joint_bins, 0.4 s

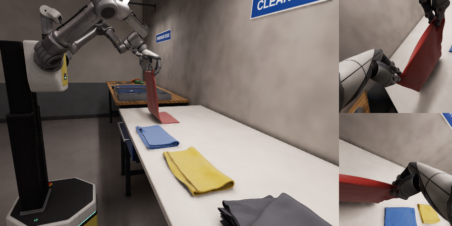R joints 122 59 -111 99 -99 64 -93, 666 -173 1154, 8 0 -100, 94 -34 8, 0, tips 17 40 135, 24 53 135, 6 54 136, -11 52 131. L joints 125 56 -119 117 67 -36 77, 666 70 1155, 8 0 -100, -91 42 -8, 0, tips 17 -41 134, 27 -55 136, 5 -53 136, -11 -51 131. Torso joints 733. Base. Camera 309 -1453 1227, 33 91 -24, 94 -33 3

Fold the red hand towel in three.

128 128 128 128 128 128 128 0 128 128 128 128 128 128 128 128 128 128 128 128 128 128 128 128 128 128 128 0 128 128 128 128 128 128 128 128 128 128 128 128 128 128 128 128
